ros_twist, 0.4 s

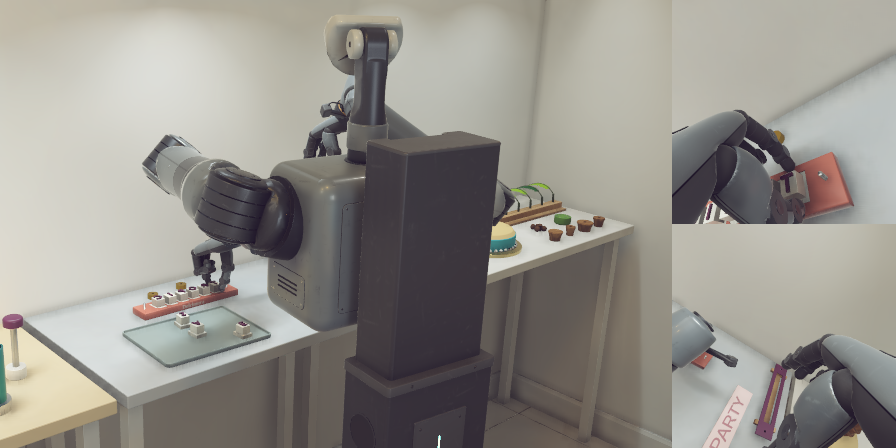R 493 -227 321, 0 0 -100, 100 0 0, 96, tips 17 -13 122, 29 106 123, 6 107 125, -18 107 121. L 662 -45 35, 2 1 -100, -92 -40 -3, 17, tips 17 -23 123, 25 -67 125, 6 -44 65, -14 -43 57. Base. Camera -1021 824 763, 78 -56 -29, -57 -82 4

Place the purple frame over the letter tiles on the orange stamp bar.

right_twist: {linear: {x: 0.000, y: 0.000, z: 0.000}, angular: {x: 0.00, y: 0.00, z: 0.00}}
right_gripper: {position: 0.096}
right_thumb: {thumb_x: 0.000, thumb_y: 0.000, thumb_z: 0.000}
right_index: {index_x: 0.000, index_y: 0.000, index_z: 0.000}
right_middle: {middle_x: 0.000, middle_y: 0.000, middle_z: 0.000}
right_ring: {ring_x: 0.000, ring_y: 0.000, ring_z: 0.000}
left_twist: {linear: {x: -0.033, y: 0.000, z: 0.121}, angular: {x: -0.01, y: 0.00, z: 0.00}}
left_gripper: {position: 0.020}
left_thumb: {thumb_x: 0.000, thumb_y: -0.003, thumb_z: 0.001}
left_index: {index_x: 0.000, index_y: 0.000, index_z: 0.000}
left_middle: {middle_x: 0.000, middle_y: 0.002, middle_z: 0.016}
left_ring: {ring_x: 0.001, ring_y: 0.004, ring_z: 0.014}
cmd_vel: {linear: {x: 0.000, y: 0.000}, angular: {z: 0.000}}
